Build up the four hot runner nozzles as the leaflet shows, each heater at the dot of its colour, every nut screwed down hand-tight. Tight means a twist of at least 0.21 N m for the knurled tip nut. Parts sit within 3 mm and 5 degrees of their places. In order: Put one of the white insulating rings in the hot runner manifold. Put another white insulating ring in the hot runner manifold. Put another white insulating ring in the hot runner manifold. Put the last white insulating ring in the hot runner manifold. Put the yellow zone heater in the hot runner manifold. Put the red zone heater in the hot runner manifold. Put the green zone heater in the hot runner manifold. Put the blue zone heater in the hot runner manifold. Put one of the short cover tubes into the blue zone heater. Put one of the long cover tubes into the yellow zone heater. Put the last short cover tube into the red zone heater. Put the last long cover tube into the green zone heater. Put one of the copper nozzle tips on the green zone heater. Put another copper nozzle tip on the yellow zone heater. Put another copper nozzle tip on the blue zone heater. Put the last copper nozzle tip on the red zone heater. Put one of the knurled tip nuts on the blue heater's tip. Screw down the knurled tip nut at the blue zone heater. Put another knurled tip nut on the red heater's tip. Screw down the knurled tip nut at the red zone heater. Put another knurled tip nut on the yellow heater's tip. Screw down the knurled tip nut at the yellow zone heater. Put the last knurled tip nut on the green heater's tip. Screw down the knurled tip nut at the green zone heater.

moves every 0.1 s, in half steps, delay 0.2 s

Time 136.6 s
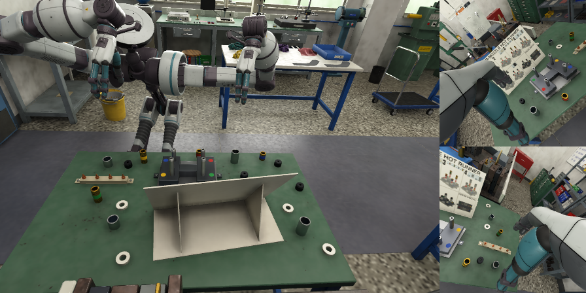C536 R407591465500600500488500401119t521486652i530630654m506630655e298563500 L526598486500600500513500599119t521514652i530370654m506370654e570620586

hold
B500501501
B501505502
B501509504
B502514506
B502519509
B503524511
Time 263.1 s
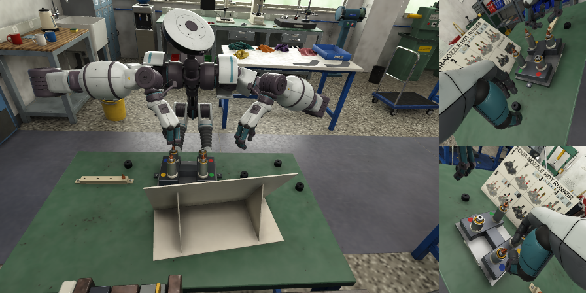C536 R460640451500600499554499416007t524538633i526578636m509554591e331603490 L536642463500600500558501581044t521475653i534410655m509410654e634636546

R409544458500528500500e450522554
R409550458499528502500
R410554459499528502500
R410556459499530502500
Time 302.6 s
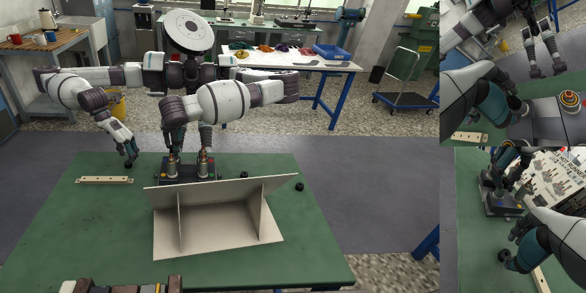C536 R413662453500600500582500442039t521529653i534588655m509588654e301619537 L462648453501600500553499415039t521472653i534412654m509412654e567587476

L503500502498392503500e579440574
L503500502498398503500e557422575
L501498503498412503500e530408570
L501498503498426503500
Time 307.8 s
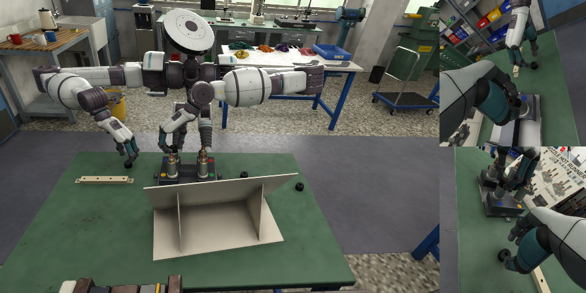C536 R413662453500600499582500442039t521529653i534588655m509588654e301619537 L462648454500600500588500548022t521463652i533420654m509420654e595585495

L498500499502576501500e483566466
L498500499502582501500
L498500499501590498500e447558449
L498500499501598498500e428548442
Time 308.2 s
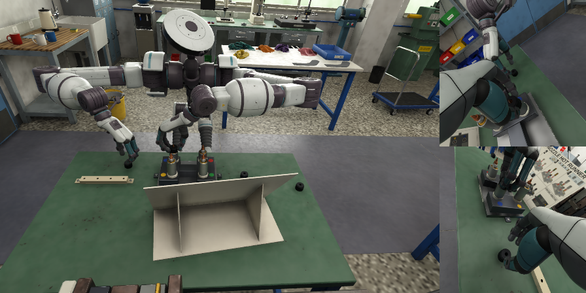C536 R413661453500600499582500442039t521529653i534588655m509588654e301619537 L462648454499600500600501498022t521463652i533421654m509420654e594597490

L496500500501606498500
L496500500501610498500e398528437
L496500500502612497500
L496500502500614496500e389506448
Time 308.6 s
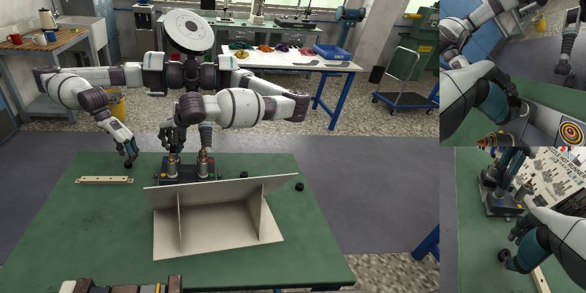C536 R413662453500600500582500442039t521529653i534588655m509588654e301619536 L462648453498600499575501434022t523463653i533421654m508421654e582608480

L496500502500614496500t497478493e392488457
L496500502499614494500e396430471
L496500502499614494500t493478493m500507497e404382488
L499498502499606494500e417360505
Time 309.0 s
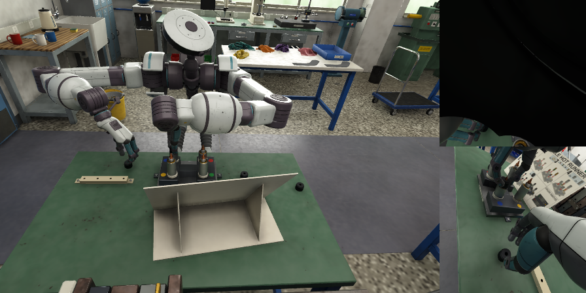C536 R413662453500600500582500442039t521529653i534588655m509588654e301619536 L462648453497600500507501400021t528463653i533421654m508423653e562610470

L502498501498592496500t491479493m501505498e433388510
L502498501498568496500e455422512
L503498499498538496500t487479493m501504499
hold
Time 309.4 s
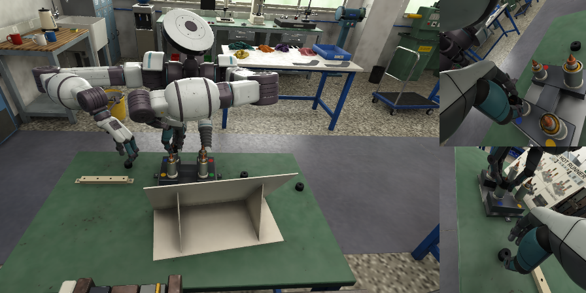C536 R412662453500600500582500442039t521529653i534588655m509588654e301619537 L461648453498600501442500418020t530462653i533418654m508425653e546587469

Lt484479493i499513497m501503499
hold
Lt493489497i499507498m501502499
Lt499499500i499501500m500501500
L506500499497502498500t500501500i499499500m500499500
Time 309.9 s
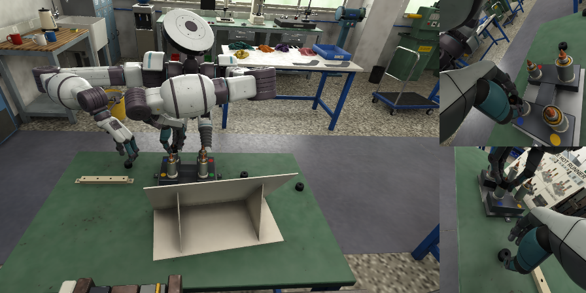C536 R413662453500600500582500442039t521529653i534588655m509588654e301619537 L461648453499600501435500424020t531462653i534418655m508425653e543583470

L506500499498500499500i500499500
L504494498498500499500t499501500m500498500
L502484497498502499500i500498500m500498500e498488503
L501470498t499503500i500495500m500495500e494478506
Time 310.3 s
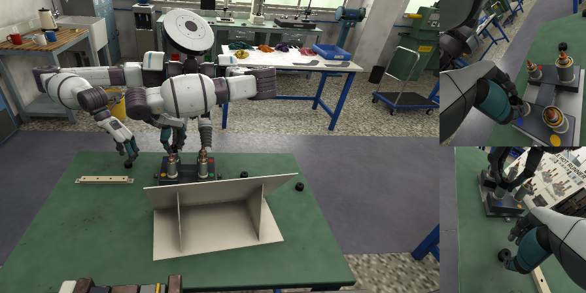C536 R413661453500600499582500442039t521529653i534588655m509588654e301619537 L462648453499600501435500424024t532465653i533417655m507424653e543583470

L500454500t494507500i500494500m501490500e496470510
L500450500t492506500i500497500e497466512
L500458500t493504500m501494501e494464513
L500476500500488500500t495501500e501476510
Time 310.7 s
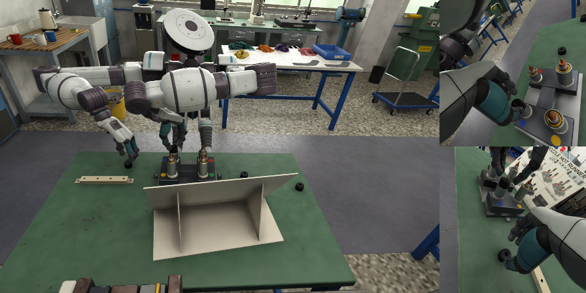C536 R413662453500600500582500442039t521529653i534588655m509588654e302619537 L462641453500600500434500425035t529469653i533412655m508416654e543579471

L500488500500460500500t497501500e513482510
L503498499500428500500e531492510
L502500497500404500500e552494515
L503502499502390501500e578516515
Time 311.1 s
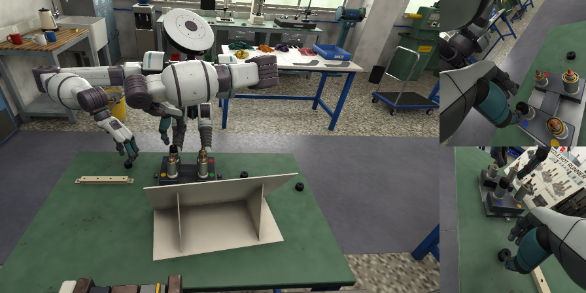C536 R413662453500600499582500442039t521529653i534588655m509588654e301619537 L461636453500600499449499414039t522472653i533412655m509412654e543574474

L500500500501384503500e604564507
L502500501501382503500e620594508
L503500499502382504500e623584522
L503500499501384506500
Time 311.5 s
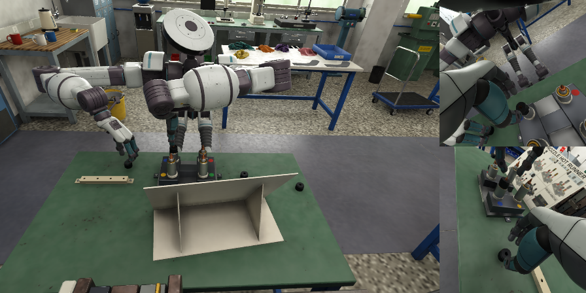C536 R413662453500600499582499442039t521529653i534588655m509588654e301619537 L461636453501600499522499402039t522472653i533412655m509412654e557577476

L502498501500384504500e608484564
L501498503498386503500e594448577
L499496502498392503500
L500500500500398504500e553420577
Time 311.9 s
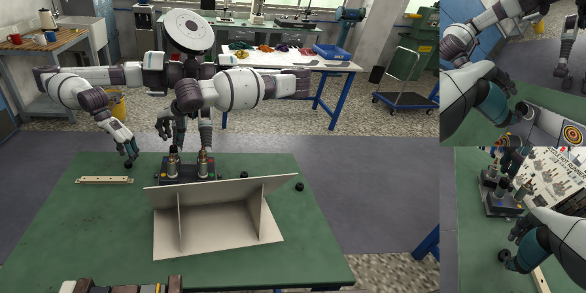C536 R413662453500600500582500442039t521529653i534588655m509588654e301619537 L462637453502600500586499449039t522472653i533412655m509412654e579585483

L500500500500410504500
L502498501498422503500e507394572
L501498503496428502500e487394567
L502498501496434502500e487426548
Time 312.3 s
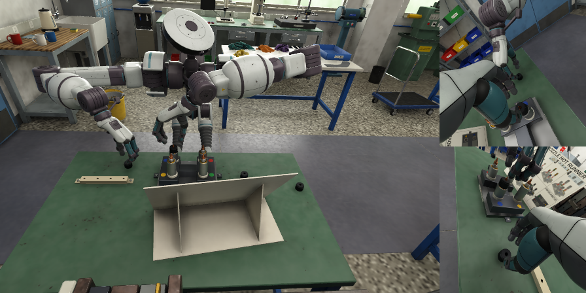C536 R413662453500600500582500442039t521529653i534588655m509588654e301619537 L461637453501600502599499515039t522472653i533412655m509412654e589568497

L499500502497440501500e495466523
L503496499497448501500e502492508
L508484498497464501500e513508506
L523470498497476501500e531526507
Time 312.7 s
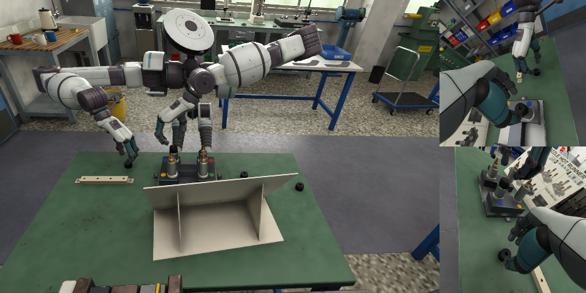C536 R413661453500600499582500442039t521529653i534588655m509588654e301619537 L461636453500600501583500556039t522472653i533412655m509412654e587554507

L554468496498478499500e558552512
L584476493500474500500e580578519
L604492491500470500500e589596524
L610502490500468500500e585600529
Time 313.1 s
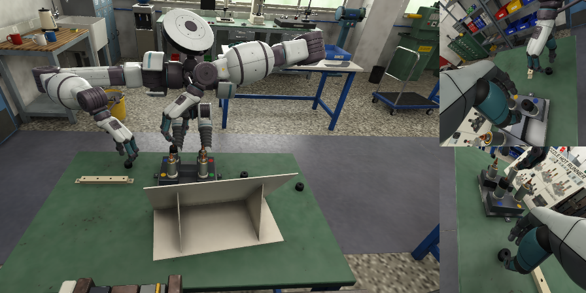C536 R412661453500600499582499442039t521529653i534588655m509588654e301619537 L469631453500600500570500571039t522472653i533412655m509412654e593559508

L610510490501468498500e575602530
L608514489501468498500e571602534
L610518490501468498500e562592540
L611518488501466498500e556568551
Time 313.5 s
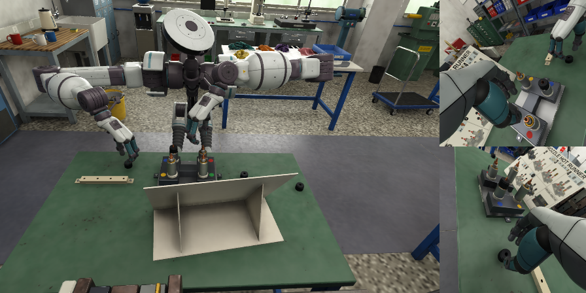C536 R413662453500600499582500442039t521529653i534588655m509588654e301619537 L491631450499600500553501585039t522472653i533412655m509412654e611579514

L610524490501466498500e548542560
L605532490501468498500e542534561
L601544492501468498500e536530560
L595554490501468498500
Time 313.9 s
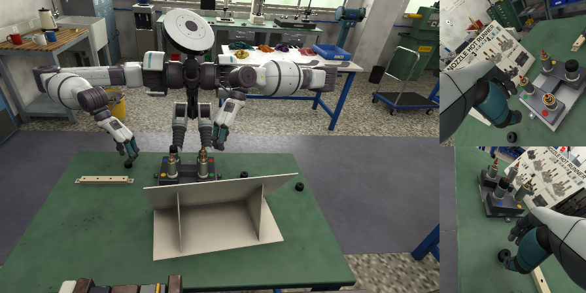C536 R413662453500600499582500442039t521529653i534588655m509588654e301619537 L513635448498600500531501595039t522472653i533412655m509412654e623594524

L584568493499468497500
L568580493499468497500
L545584495499472497500
L525576497501476498500e505518503
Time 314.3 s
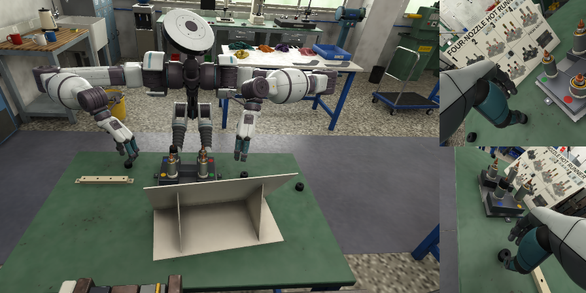C536 R413661453500600499582500442039t521529653i534588655m509588654e301619537 L531647446499600500509500600039t522472653i533412655m509412654e630601536

L510558499500484500500
L503536499498490499500
L500516500
hold
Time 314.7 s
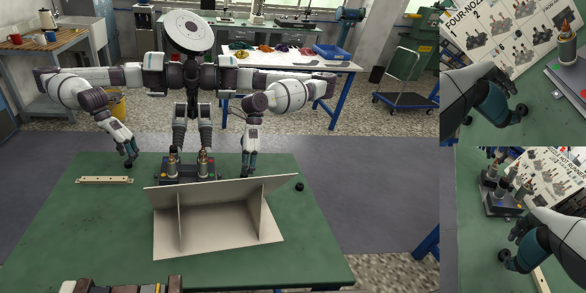C536 R413662453500600499582500442039t521529653i534588655m509588654e301619537 L536661445498600500494500600039t522472653i533412655m509412654e631606538

hold
L499514502
L502530501
L502542501
L500542500500498500500
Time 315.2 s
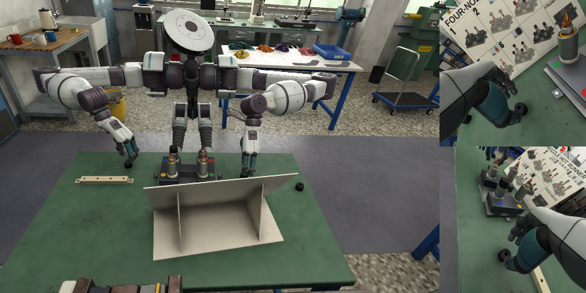C536 R413661453500600499582500442039t521529653i534588655m509588654e301619537 L536663445499600499493501600039t522472653i533412655m509412654e631607537

L500534500
L500524500
hold
hold
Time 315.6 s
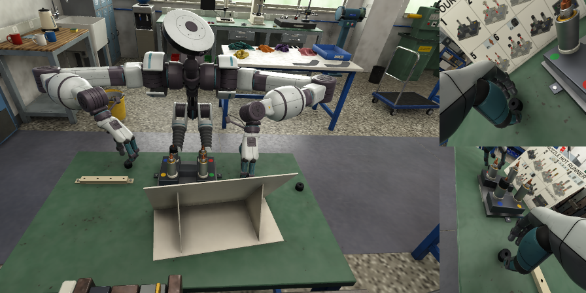C536 R413662453500600499582500442039t521529653i534588655m509588654e301619537 L536671445499600500492500600039t522472653i533412655m509412654e631610536

L500500500
hold
Lt500498500i500502500m500501500
Lt500495500i500505500m500505500
Lt500492500i501508500m500508500
L500500500500498500500t499490500i500510500m500511500
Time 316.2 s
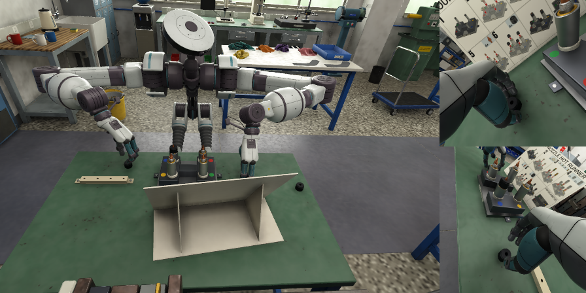C536 R413662453500600499582500442039t521529653i534588655m509588654e301619537 L537672445499600499492501600039t522472653i533412655m509412654e631611536

Lt499500500i500499500m500499500
Lt500495498i499502499m500501499
L500500500501498498500t501488496i499504498m500504497
Lt502484496i499508498m500507497
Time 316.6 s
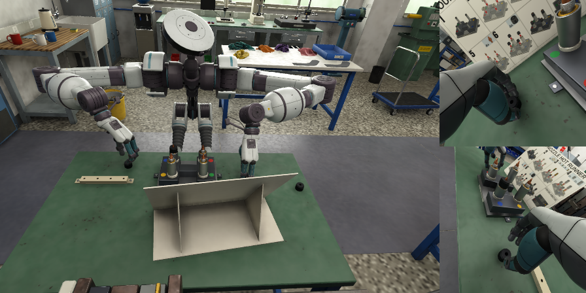C536 R413662453500600499582500442039t521529653i534588655m509588654e301619537 L537672445499600499491501600026t521466654i534419655m509419655e631611536

L500498500500498500500t501487497
L500484500t501487497i499508498m500507498
L497466501e497482498
L486440503500492500500e491468488
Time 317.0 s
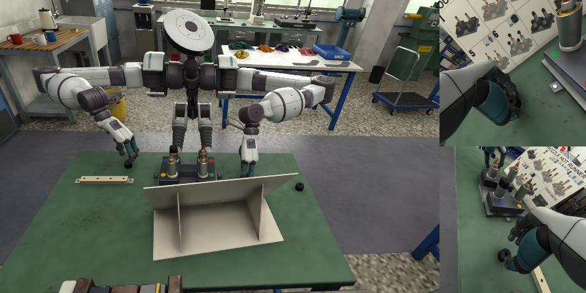C536 R413662453500600500582500442039t521529653i534588655m509588654e301619537 L537672445500600500490500599023t522463652i533419654m509419654e631611536

L474420505500484500500e481458470
L454410509500478500500e467452447
L438416513501476498500e459442433
L424424517501476498500e446440420
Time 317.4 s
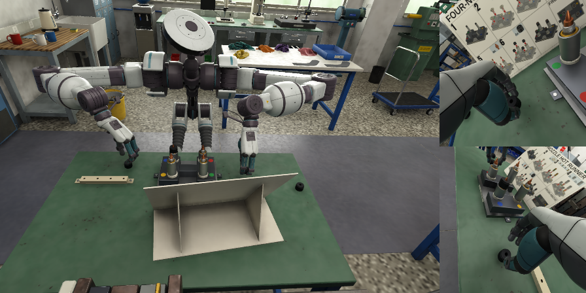C536 R413661453500600499582500442039t521529653i534588655m509588654e301619537 L534661446499600499484501599023t522463653i533420654m509419654e630605533

L415430516501476498500e434436412
L410440520501474498500e425436409
L406442520500474500500e412432411
L406448520500476500500e408434417
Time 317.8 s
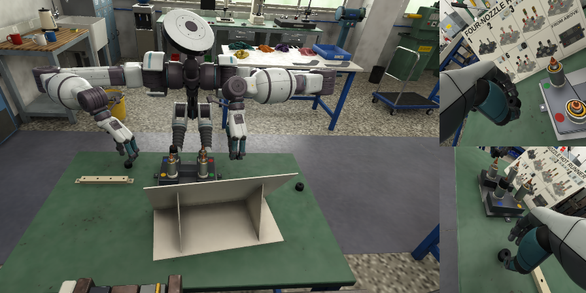C536 R413662453500600500582500442039t521529653i534588655m509588654e301619536 L520646449499600499468500595023t522463653i533420654m509419654e620594519

L406454520501476498500e407438422
L416472519501480498500e408450432
L430492515501484498500e421464445
L457510509502488501500
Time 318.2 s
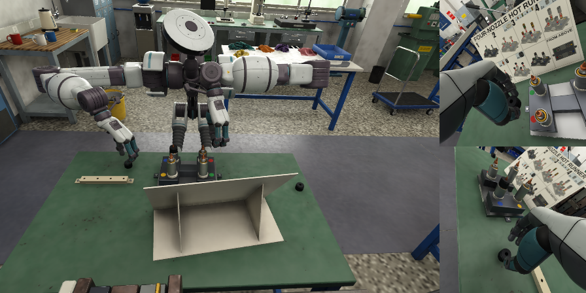C536 R413662453500600500582500442039t521529653i534588655m509588654e302619536 L502635453499600499452501588023t522463653i533420654m509419654e602581502

L479518504502492501500
L494516501500496500500
L500506500500498500500
L500500500
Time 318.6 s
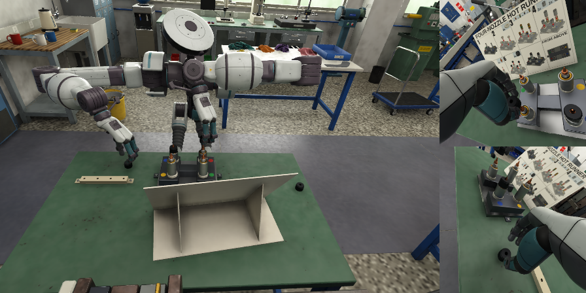C536 R413662453500600500582500442039t521529653i534588655m509588654e301619537 L492636456499600500444500583023t522463653i533420654m509419654e590577494

hold
L500502500
L499512502
L496524502
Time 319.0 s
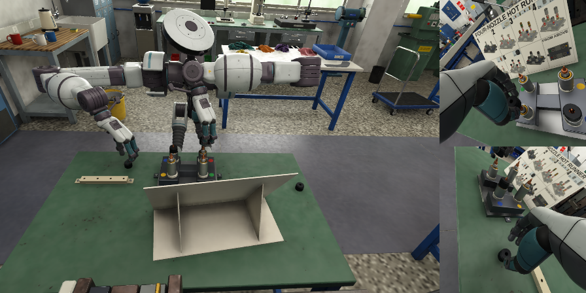C536 R413662453500600499582500442039t521529653i534588655m509588654e301619537 L492637456499600500443500582023t522463653i533420654m509419654e590577493

L497532501
L500532500t502486497
L502528501
L499520502
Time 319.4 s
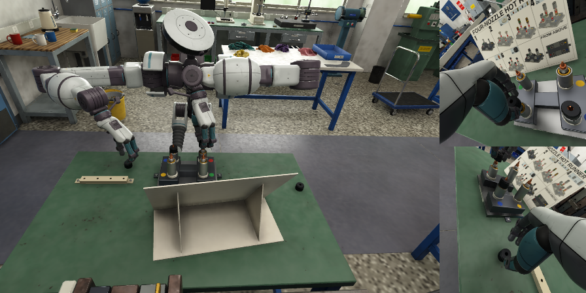C536 R413662453500600499582500442039t521529653i534588655m509588654e301619537 L491642456499600500443500582023t522463653i533420654m509419654e589580492

L499518502
L500516500500504500500
L500510500500528500500e525508517
L500504500500556500500e556514539
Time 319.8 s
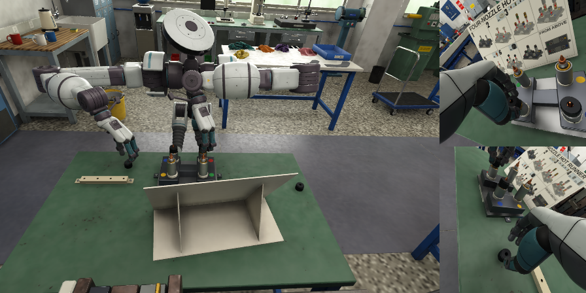C536 R413662453500600499582500442039t521529653i534588655m509588654e301619537 L491646456500600500444500583023t522463653i533420654m509419654e589582491

L501502503500582500500
L502502501501598503500e595546575
L502502501501602503500
L502502501501600503500e579540577
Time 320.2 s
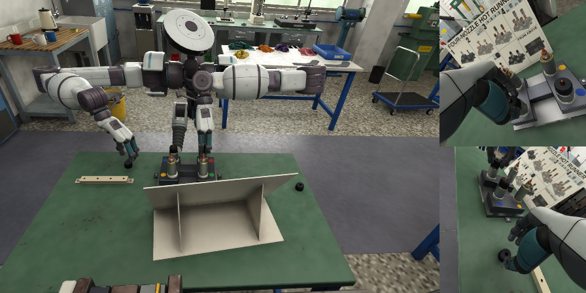C536 R413661453500600499582499442039t521529653i534588655m509588654e301619537 L491647456501600500483500598023t522463653i533420654m509419654e598586497

L502502501501592503500
L500502500500586504500e546530552
L500502500500582504500
L500502500502580504500
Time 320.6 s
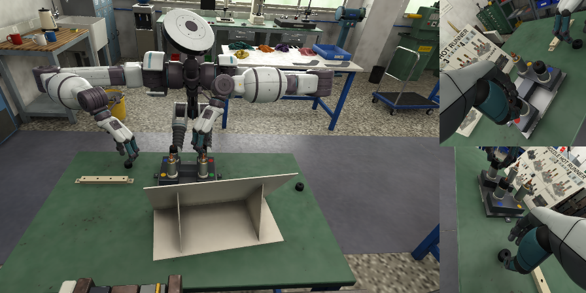C536 R413662453500600499582499442039t521529653i534588655m509588654e301619537 L492647456501600500548499588023t522463653i533420654m509419654e614593511

L501502498502578504500
L500502500502578501500
L500502500502580501500e488534474
L498502499502584501500
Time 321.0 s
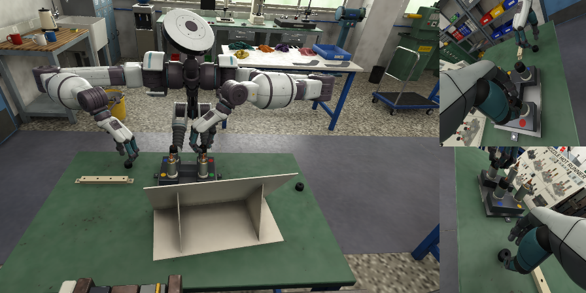C536 R413662453500600499582500442039t521529653i534588655m509588654e301619537 L492647456500600499587500549023t522463653i533420654m509419654e618600515

L498502499502590501500e464530447
L498502499503596499500
L498502499504602498500e437524423
L498502499504606498500
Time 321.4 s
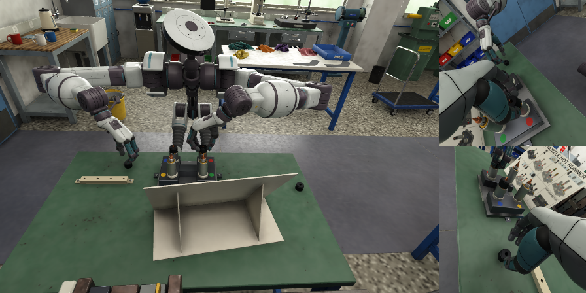C536 R413661453500600499582500442039t521529653i534588655m509588654e301619537 L492647456499600499600501490023t522463653i533420654m509419654e615607508

L497502498501610498500e412516413
L497502498501610498500e412494422
L498502499500610496500e409486427
L496502500500610496500e407486433
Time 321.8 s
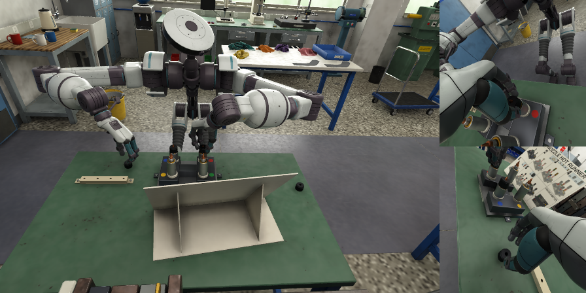C536 R413662453500600500582500442039t521529653i534588655m509588654e301619537 L492647455498600499567501425023t523463653i533420654m509420654e601612493

L496502500500610496500e413454447
L496502500499610494500e418394466
Re499490502 L497500501497610493500e423358483
L497500501499608494500t499487496e428356498
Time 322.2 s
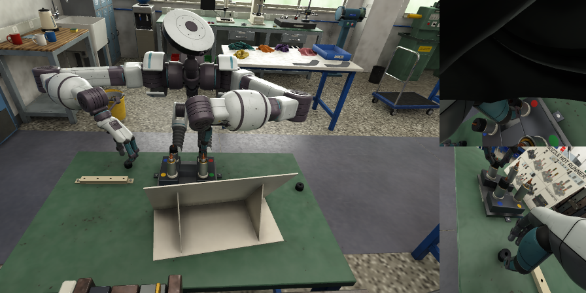C536 R413662453500600500582500442039t521529653i534588655m509588654e301619537 L492647455497600500496500400023t524463653i534420654m509420654e584608481

L500502500499600494500e440392503
L500500500498586496500e456424506
L500500500498562496500e475454506
L500500500499530497500
